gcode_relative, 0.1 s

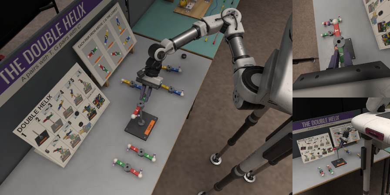R 651 119 970, 0 58 -82, 100 0 0, 15. Base. Camera 386 610 1803, 26 -50 -83, -89 -45 0

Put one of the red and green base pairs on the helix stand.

G91 G1 X0.6 Y0.3 Z-3.8 A0.0 B0.0 C0.0 S0.0
